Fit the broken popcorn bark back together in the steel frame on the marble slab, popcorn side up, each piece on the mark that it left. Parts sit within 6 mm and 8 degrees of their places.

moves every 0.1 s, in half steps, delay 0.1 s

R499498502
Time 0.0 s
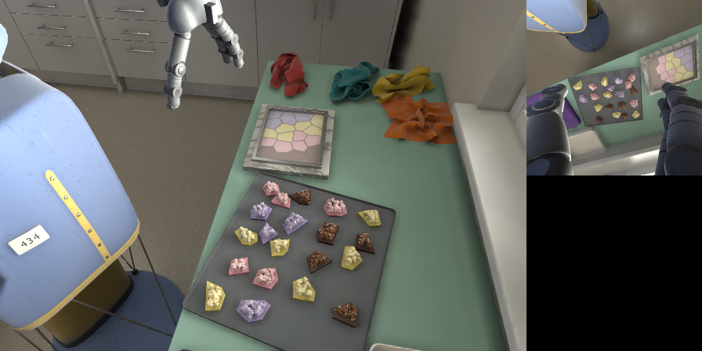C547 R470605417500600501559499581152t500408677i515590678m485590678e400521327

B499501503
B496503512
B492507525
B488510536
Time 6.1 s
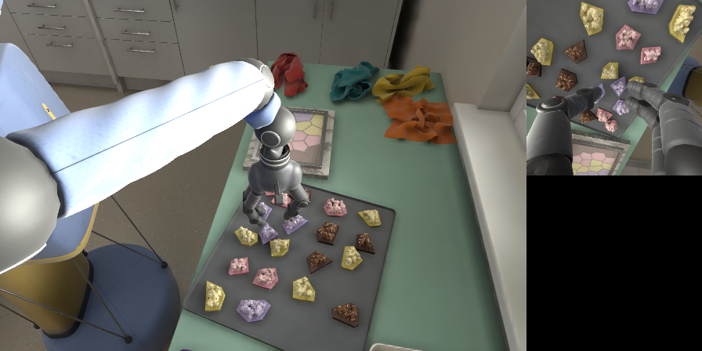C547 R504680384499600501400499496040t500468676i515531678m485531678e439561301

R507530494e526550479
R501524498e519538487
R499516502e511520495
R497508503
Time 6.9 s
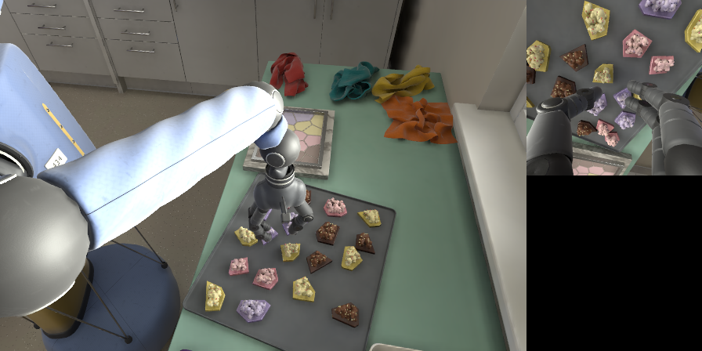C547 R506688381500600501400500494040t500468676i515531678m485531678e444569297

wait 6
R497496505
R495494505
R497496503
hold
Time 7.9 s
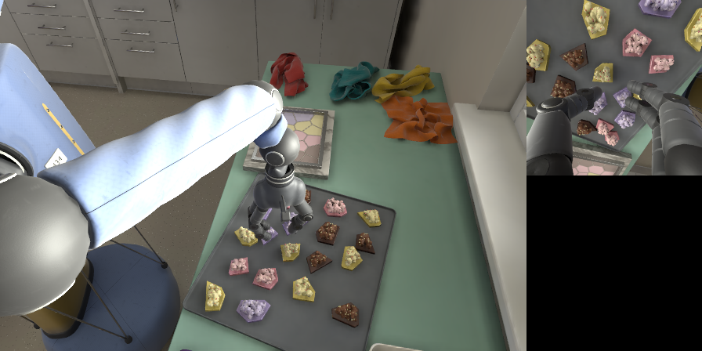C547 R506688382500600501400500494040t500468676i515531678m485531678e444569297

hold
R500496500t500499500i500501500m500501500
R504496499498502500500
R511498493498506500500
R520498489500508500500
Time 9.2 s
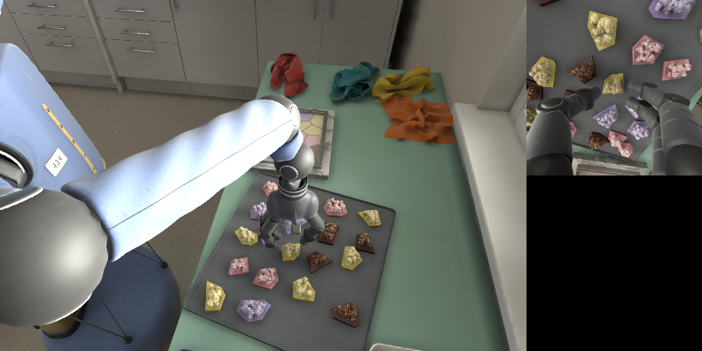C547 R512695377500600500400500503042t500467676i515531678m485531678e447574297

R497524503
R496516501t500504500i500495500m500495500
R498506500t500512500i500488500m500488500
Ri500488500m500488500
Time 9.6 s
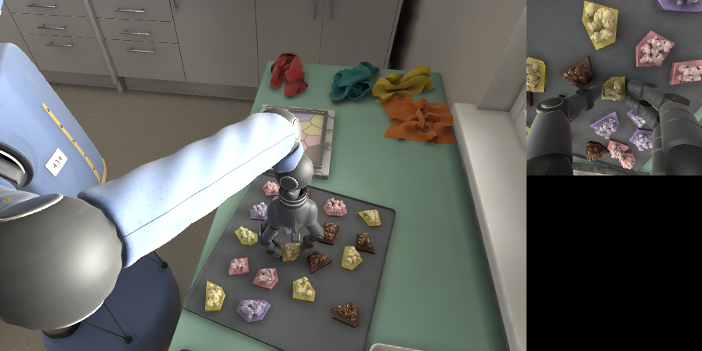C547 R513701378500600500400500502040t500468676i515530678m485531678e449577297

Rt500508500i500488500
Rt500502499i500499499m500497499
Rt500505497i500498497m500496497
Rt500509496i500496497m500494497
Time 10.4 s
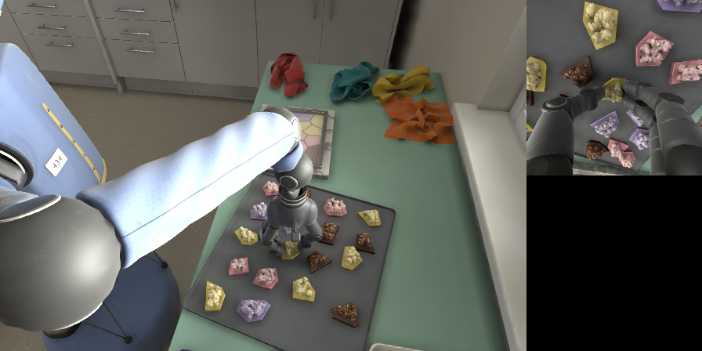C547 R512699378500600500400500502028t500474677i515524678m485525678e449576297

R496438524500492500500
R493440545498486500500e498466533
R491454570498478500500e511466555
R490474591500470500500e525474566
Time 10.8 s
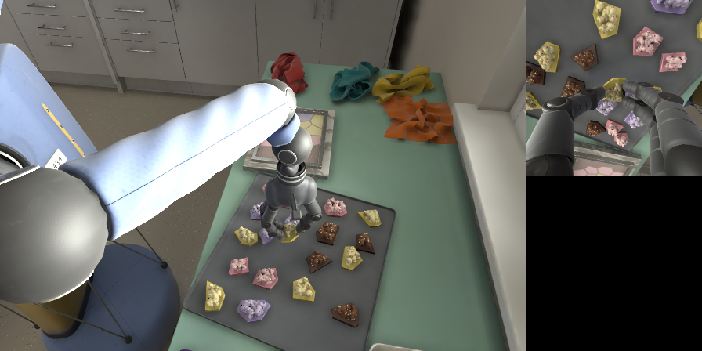C547 R512687385500600500400500495028t500474677i515523678m485525678e447570301

R488488610500462500500e534480578
R485494621500458500500e539486589
R483498630500458500500e538488596
R485498629502458500500e534490597
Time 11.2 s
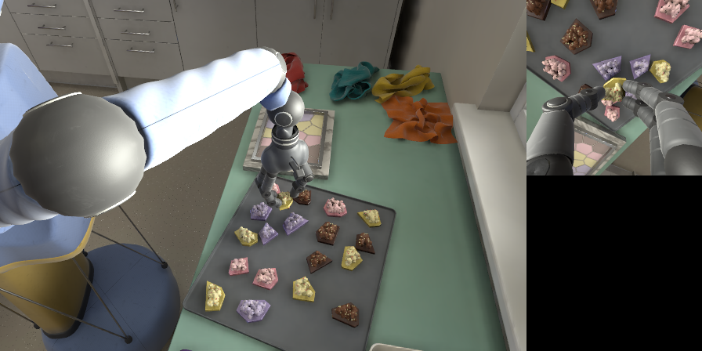C547 R510685410500600499406500465028t500474677i515523678m485525678e454564319

R484498628502456500500e530492598
R484496628502456500500e527494602
R484498628502458500500e522496606
R483498632502458500500
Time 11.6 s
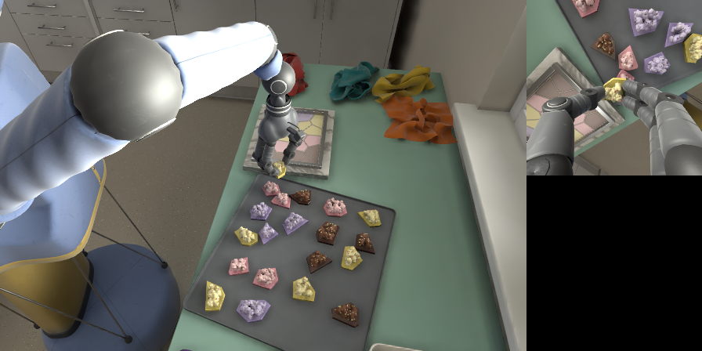C547 R507685438500600499423500437028t500474677i515523678m485525678e460561342

R483498630502456500500
R484498628502456500500
R485498623502458500500e502500609
R487498612502462500500e495500604
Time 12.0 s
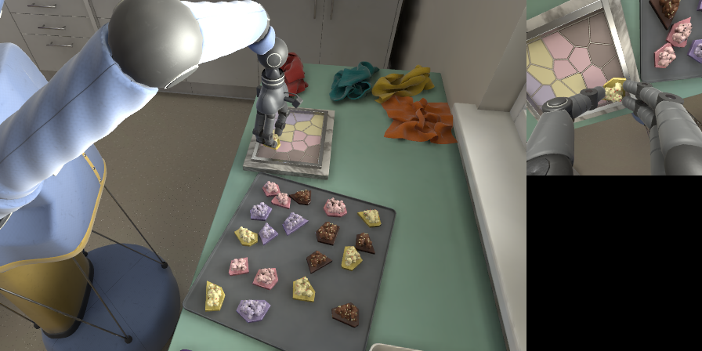C547 R504685467500600500448500415028t500474677i515523678m485525678e463560368

R486498594502468500500
R490502575502476500500
R494506549502484500500
R497512528502490500500
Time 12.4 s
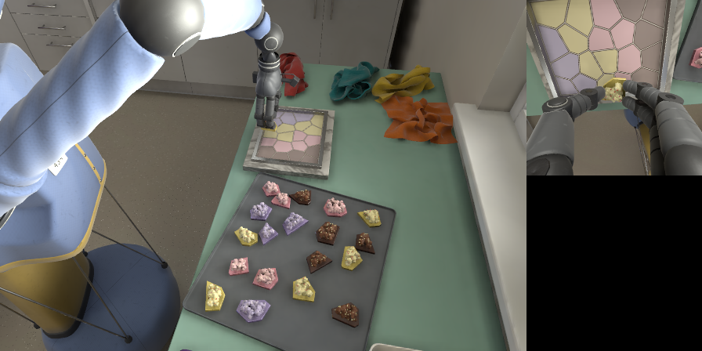C547 R502686486500600500468500405028t500474677i515523678m485525678e462560388

R497516513
R497516505
R498510500
R498504500
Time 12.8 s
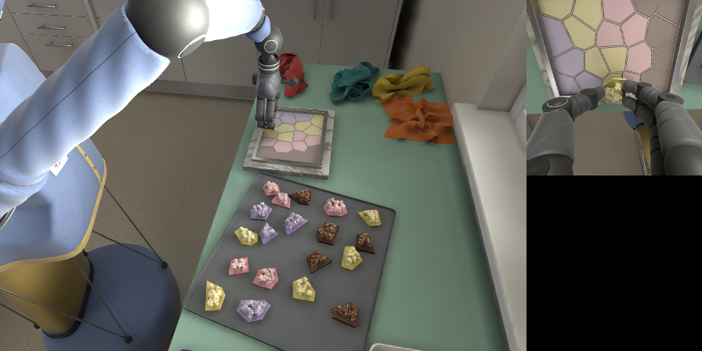C547 R502689489500600501471500404028t500474677i515523678m485525678e463562392

R498500500500500498500
hold
hold
R499498504500496500500
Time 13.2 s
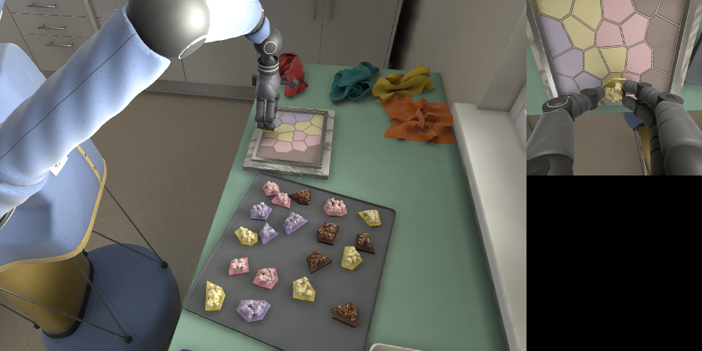C547 R502690488500600500471501404028t500474677i515523678m485525678e463562392

R501498506500492498500
R502506508500490498500
R500514508500490498500
R499522504
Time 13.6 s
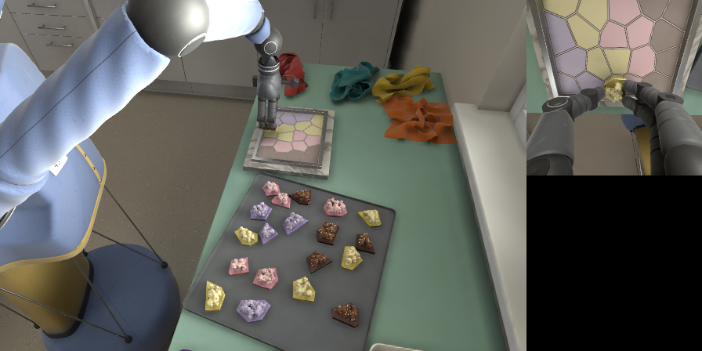C547 R503691489501600500477501403028t500474677i515523678m485525678e463562393

R497524503
R496520501
R498514500t500507498i500496499m500495499
Rt500502499i500499499m500498499
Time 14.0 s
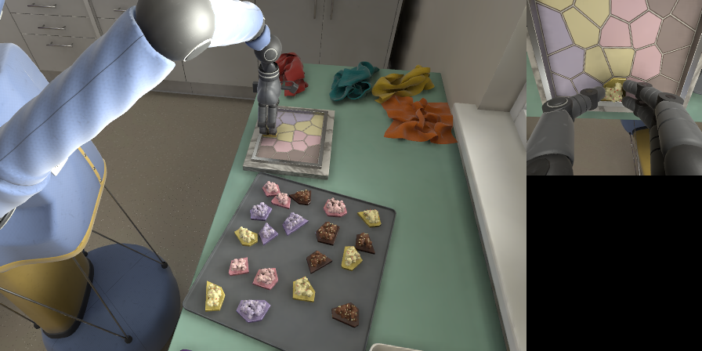C547 R503696490502600500478500402028t500474677i515523678m485525678e465565394

R499498502t500499500i500501500m500501500
R497492503t500498500i500502500m500502500
R499482502t500497500i500503500m500503500
R498468500
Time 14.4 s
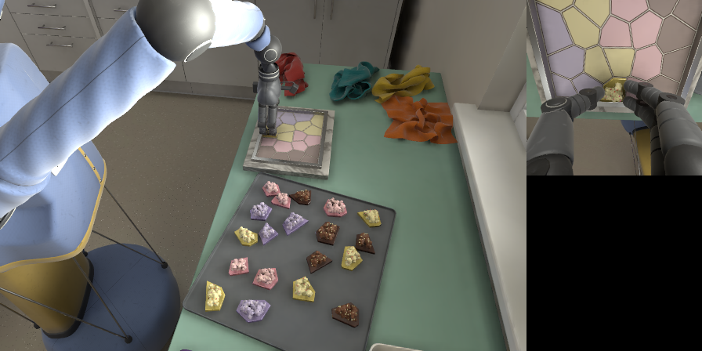C547 R503696490502600500478501402032t500472677i515525678m485527678e465565394

R499460496500506500500t500497500i500504500m500502500
R501468485500516500500t500490500i500511500m500510500e495488487
R502482475500528500500t500488500i500513500m500512500
R504492458500546500500
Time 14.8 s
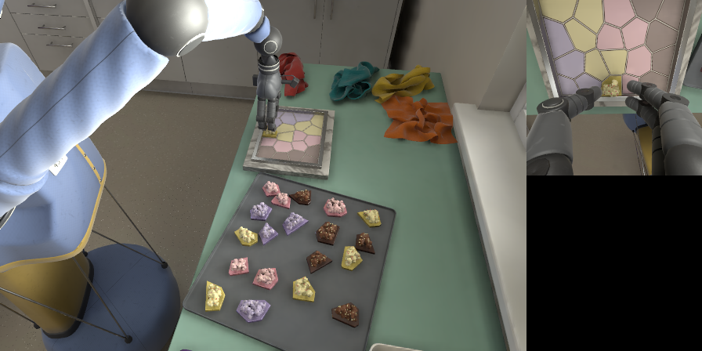C547 R503689487502600500470501405046t500465677i515533679m485534679e463562392

R507498445500562500500
R510498434500574500500
R510496425500582502500e521524425
R510498423500586502500e518524421
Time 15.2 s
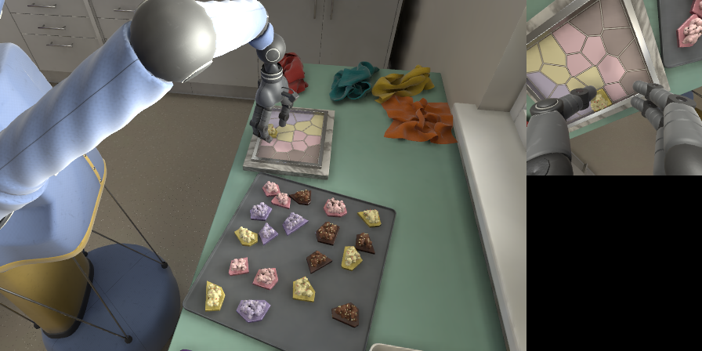C547 R505689474501600500427501431060t500458677i515540678m485541679e466565378

R508498426500586500500e516526424
R510498423500588500500e514526424
R510498423500586500500e510526425
R510498423500586500500e507528426
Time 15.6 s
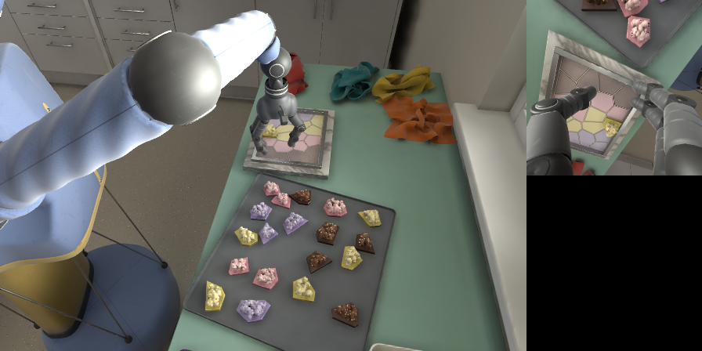C547 R508689456501600501400501492060t500458677i515540678m485541679e469570360

R509498421499588502500e503526429
R509498421499588502500e489502439
R512496423500588500500e483494440
R510496423500586500500e488508435
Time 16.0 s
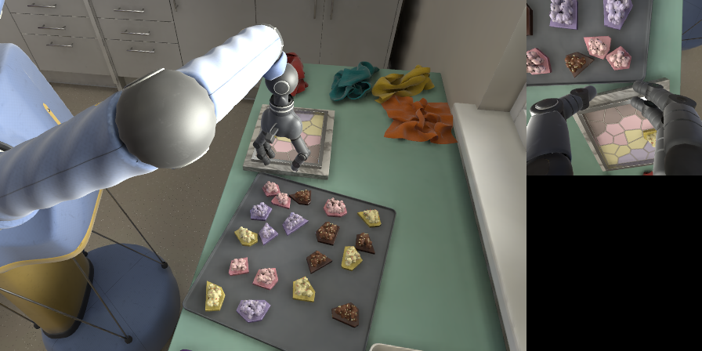C547 R510689438501600501417500556060t500458677i515541678m485541679e468573343

R510498423500586502500e493522432
R510498423499586502500e484504442
R510498423498586500500e477494448
R508494426500586500500e482508443
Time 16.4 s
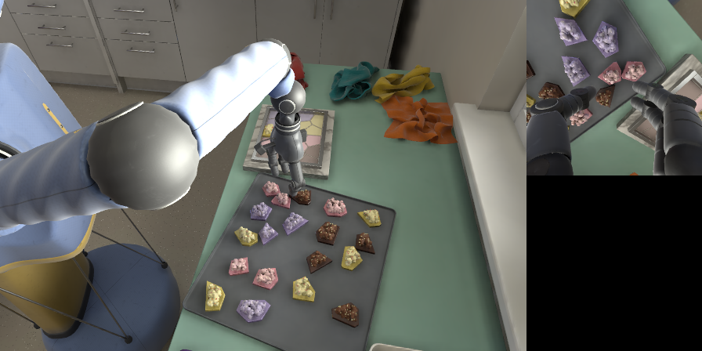C547 R512689421500600501470499596060t500458677i515541678m485541679e464574328

R510498425500584500500e487522437
R510500432498576500500e487520448
R508506440498568500500e481498465
R506512457500552500500e484494477
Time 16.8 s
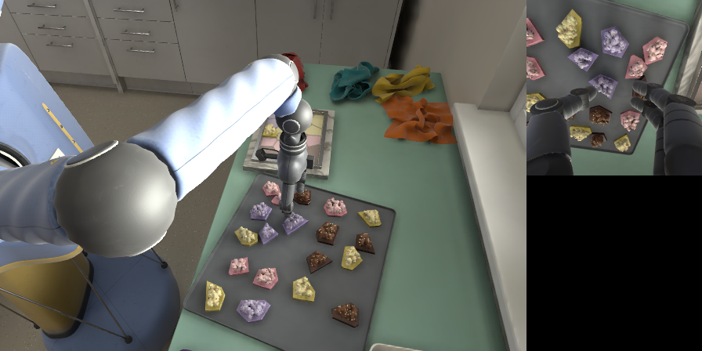C547 R515689404500600501531499595060t500458677i515541678m485541679e460576315

R503516470500536500500
R500522484498520500500
R498520492498508500500
R498512499500502500500
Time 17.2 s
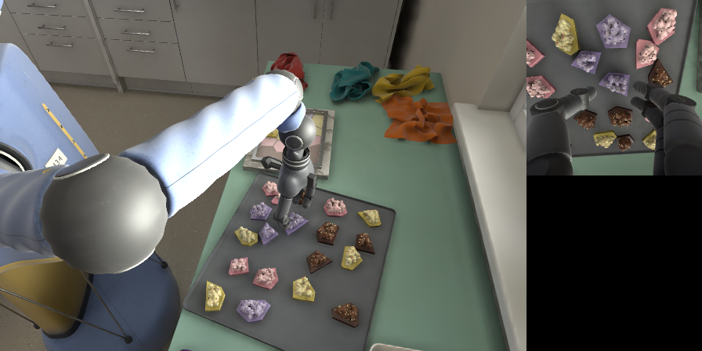C547 R515694398500600500553500585060t500458677i515541678m485541679e458577311

R499504502
hold
hold
hold
R497504503
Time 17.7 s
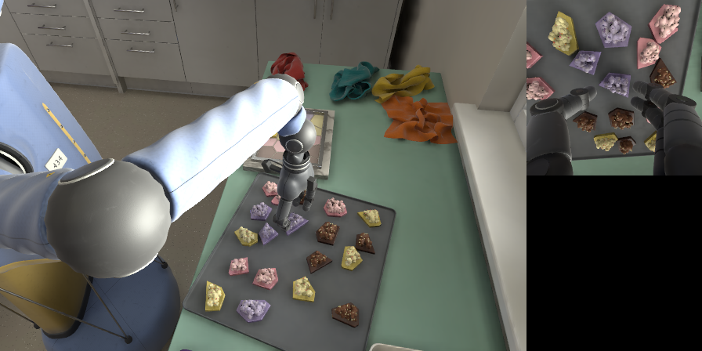C547 R516695398500600501554499584060t500458677i515541678m485541679e458578310

R497512503500500498500
R499518502
R499520502
R498516500
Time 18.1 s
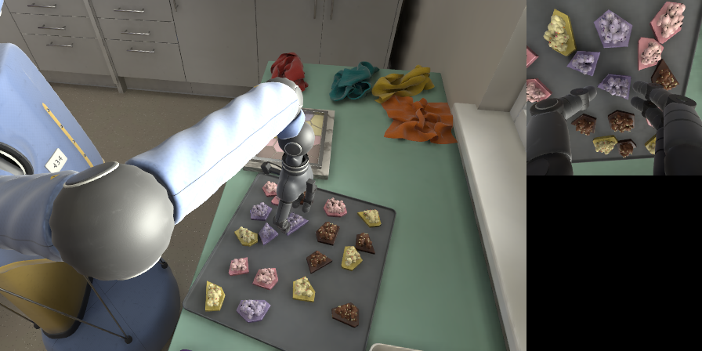C547 R515698398500600501554499584060t500458677i515541678m485541679e459580310

R498508500t500505500i500495500m500495500
R498502500t500513500i500487500m500487500
Rt500513500
R499498502t500502499i500499499m500498499
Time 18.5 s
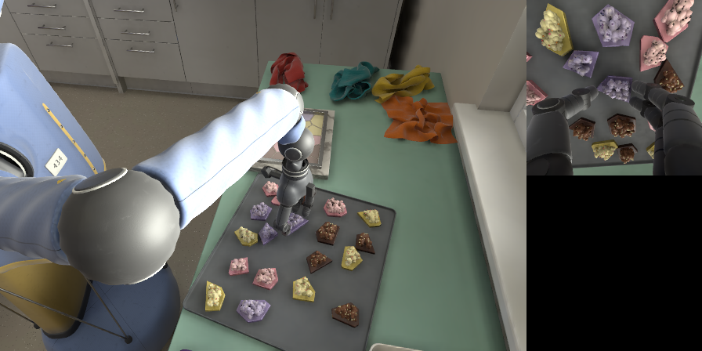C547 R516701398501600501554499584051t500463677i515536679m485536679e460581310

Rt500504498i500498498m500497498
Rt500508497i500495498m500495498
hold
R496492501t500509498i500493499m500493499
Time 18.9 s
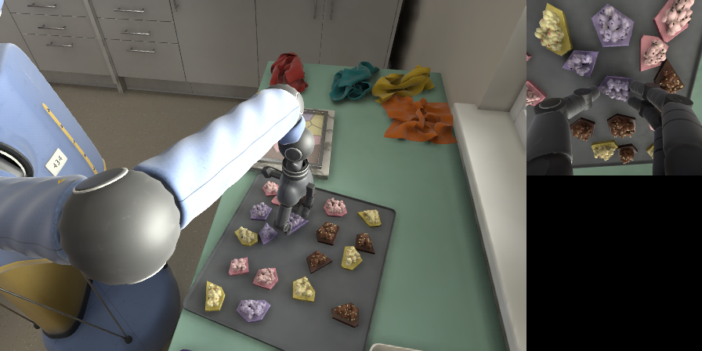C547 R516701398500600501554499584049t500464677i515535678m485535678e460581310

R497484503e497490503
R499466504500498500500
R500448510500494500500
R502440526500486500500
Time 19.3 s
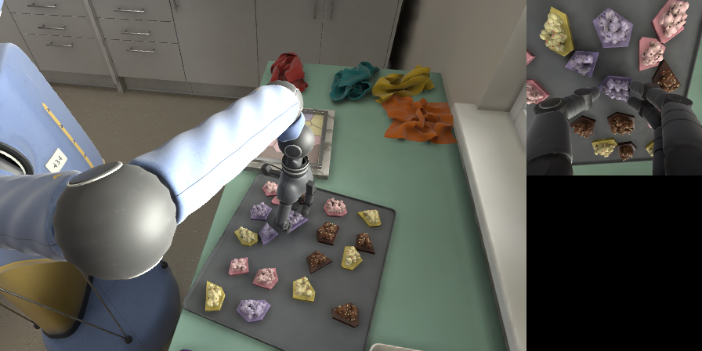C547 R516698399500600501553499585048t500464677i515535678m485535678e459579311

R503442545498474500500
R507456570498460500500e510466567
R509476595500448500500e521474584
R511490613500436500500e527482600
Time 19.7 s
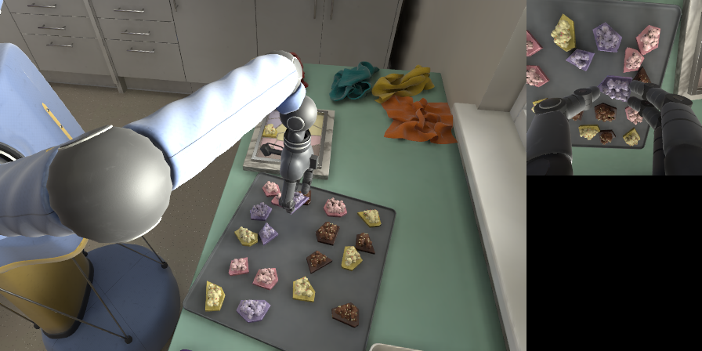C547 R517687408500600501535499594048t500464677i515535678m485535678e459571320

R514496622500428498500e528486613
R513498629500424498500e525488619
R514496631502424500500e520490623
R515498628502426500500e514492622
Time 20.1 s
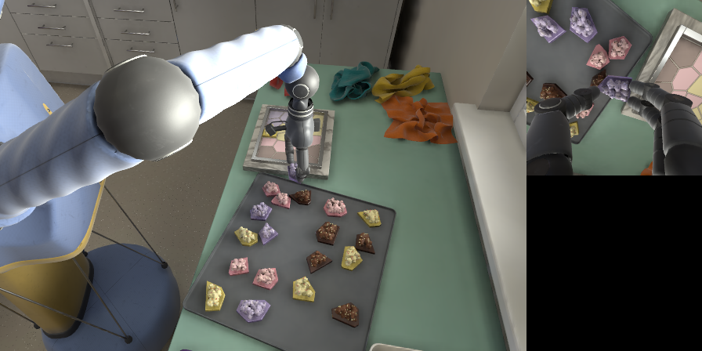C547 R521686435500600500482500598048t500464677i515535678m485535678e465567345

R515498628501424498500e509496628
R514498631501424498500e503498629
R514498631502424500500e495500631
R514498631502424500500e488504635
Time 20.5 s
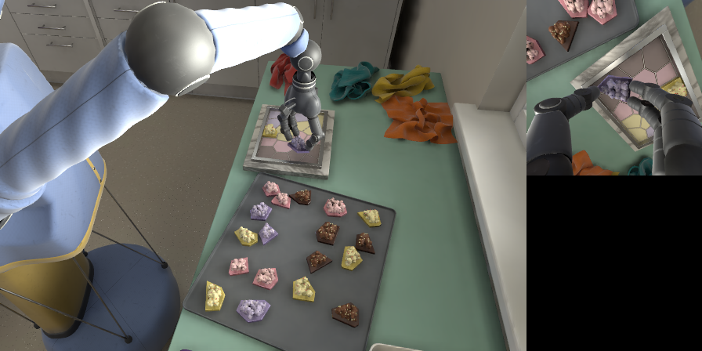C547 R525686463500600500431500572048t500464677i515535678m485535678e467564374

R515498628501424498500
R516496622501428498500
R515496618501432498500e487534616
R510500600501442498500e500550591
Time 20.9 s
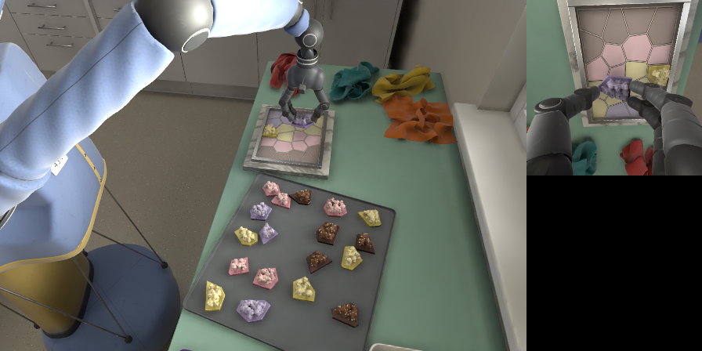C547 R529685491499600500402499522048t500464677i515535678m485535678e462566405

R508504576501454498500e507554568
R506508550501470498500e509546543
R501516529501482498500e511536526
R499520513e509526512
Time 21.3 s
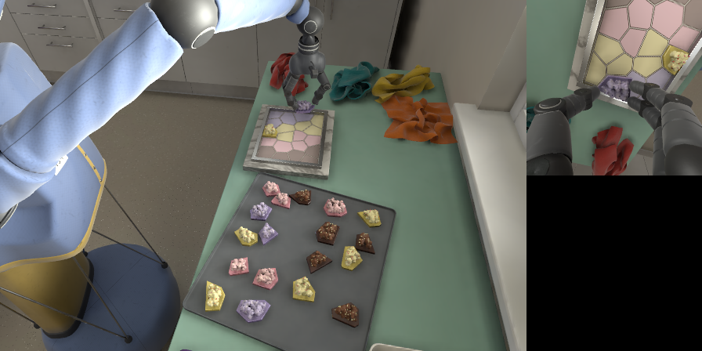C547 R532687509500600500401500486048t500464677i515535678m485535678e462575421

R499520504e510520506
R498514500e507514502
R498506499
R498500499
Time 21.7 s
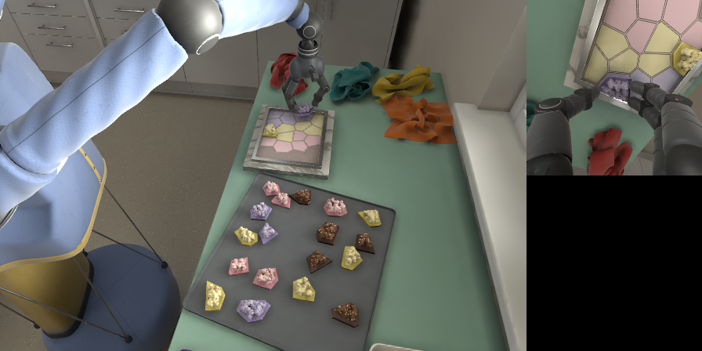C547 R532691511500600500401500483048t500464677i515535678m485535678e464578423

hold
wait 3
R498498499
hold
hold
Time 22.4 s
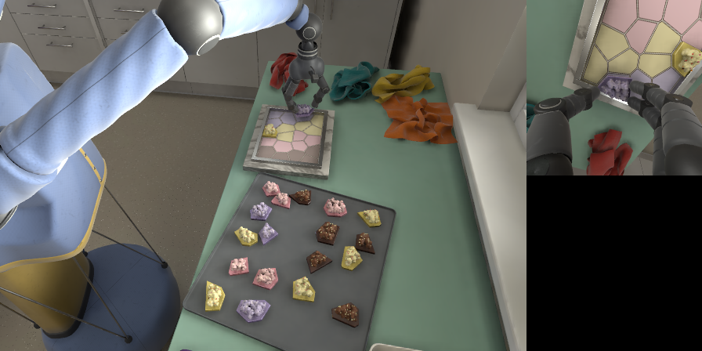C547 R532692511500600501401500483048t500464677i515535678m485535678e464578422

hold
R498502500499498502500
R500508500e509524510
R500516500e516532504
R498518500e517532502
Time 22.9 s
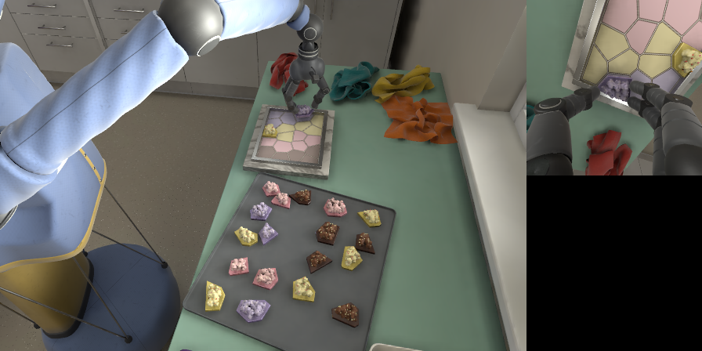C547 R532693511499600500402499482048t500464677i515535678m485535678e465580423

R498514500
R498508499t500506499i500495499m500495499
Rt500502500i500498500m500498500
R498494500t500499500i500501500m500501500
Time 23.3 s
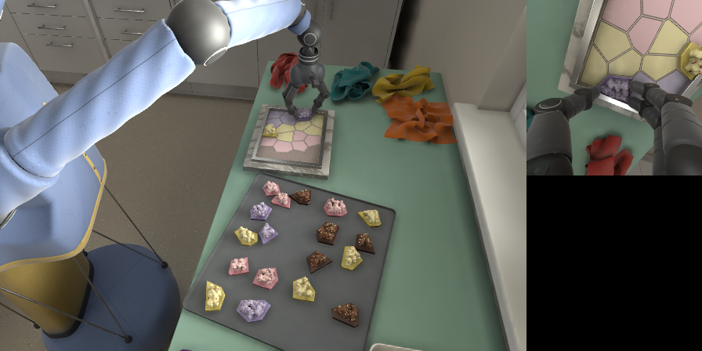C547 R532697510499600500402499482048t500464677i515535678m485535678e467584422

R498490500t500498500i500502500m500502500
R498482499t500498500i500503500m500503500
R497468497i500502500m500502500
R496460491t500497500i500503500m500503500
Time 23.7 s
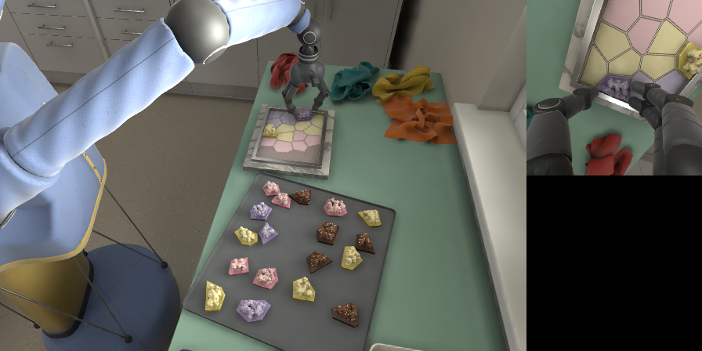C547 R532695510499600500402499482052t500462677i515537678m485537678e467583422

R491470473t500495500i500505500m500504500
R488484451i500504500
R481492424
R478496400
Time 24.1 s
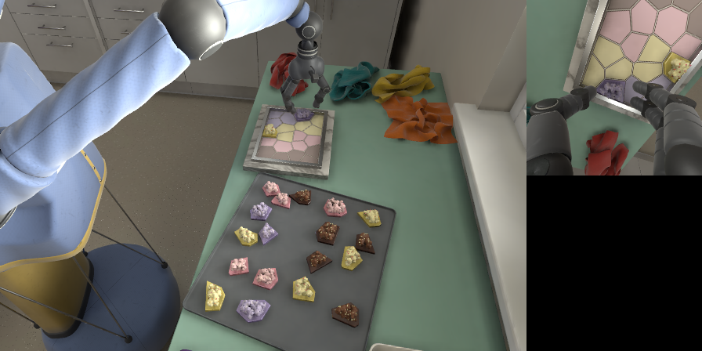C547 R530689505500600500402500482060t500458677i515541678m485540678e466577415

R471496383e516472381
R469496374500502500500e508472374
R467496368e505476369
R467498368e500482374
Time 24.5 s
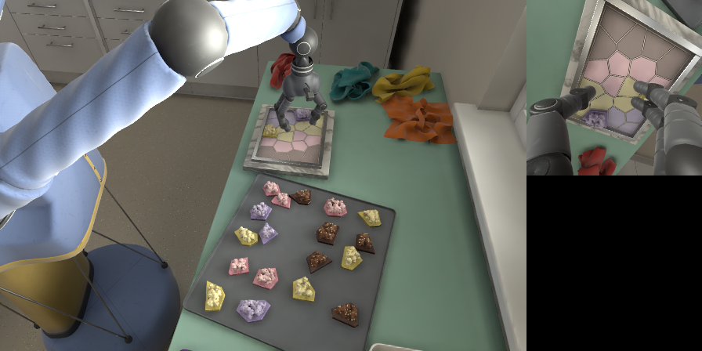C547 R525689480501600501401501483062t500457677i515541678m485541678e469570388

R469498367e493486378
R468498372499502502500e488490384
R468496370e481490381
R469496367e477494382
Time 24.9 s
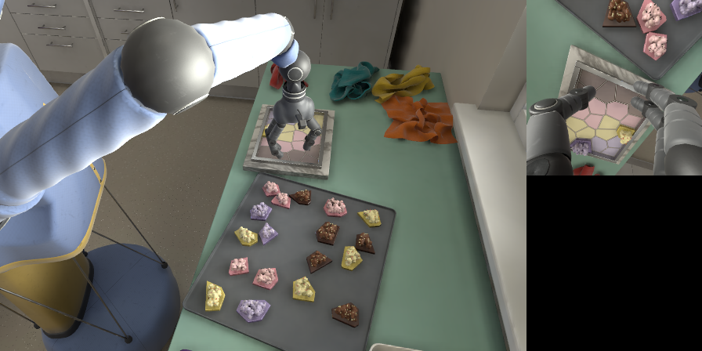C547 R517689451501600501401501483062t500457677i515541678m485541678e466566358

R470498369e472498385
R470496369e464498385
R468498370499502502500e460502386
R468496372e454504390
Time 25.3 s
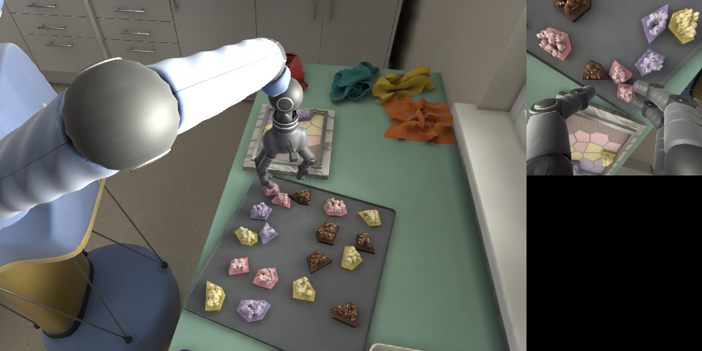C547 R510689421500600501401501484062t500457677i515541678m485541678e459564330

R470498369498502500500e449506393
R470496371e445510394
R467496368e439514394
R468496370e436518398
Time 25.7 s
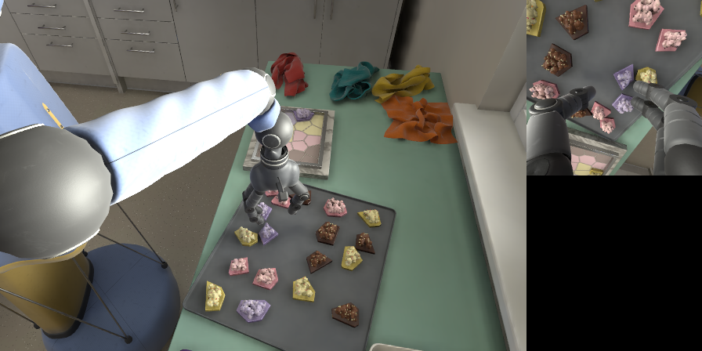C547 R503689392501600502401501485062t500457677i515541678m485541678e446565305

R470496369498502500500e432524399
R471496373e429528406
R473500381e432530416
R474504395e441532428
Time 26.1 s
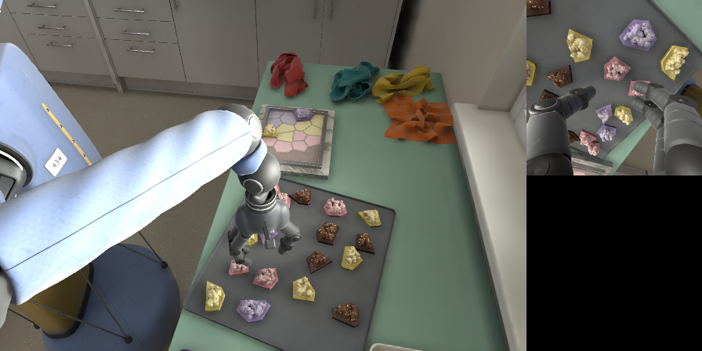C547 R496689363501600502401501486062t500457677i515541678m485541678e429570281

R480512418496502501500e458530447
R488520441
R492524467
R497522486
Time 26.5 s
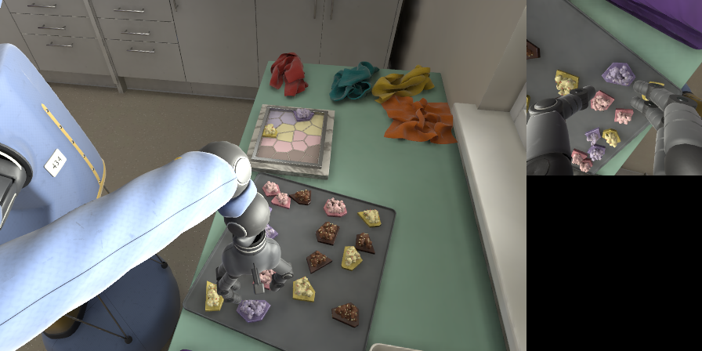C547 R491692345500600502401501486062t500457677i515541678m485541678e418577268

R499516496
R498506500e508522492
hold
R498498500
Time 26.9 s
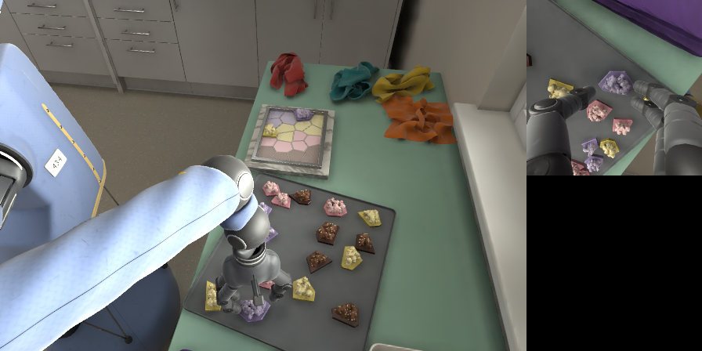C547 R491696342500600501401500487062t500457677i515541678m485541678e419580266

hold
hold
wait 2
R499496504
hold
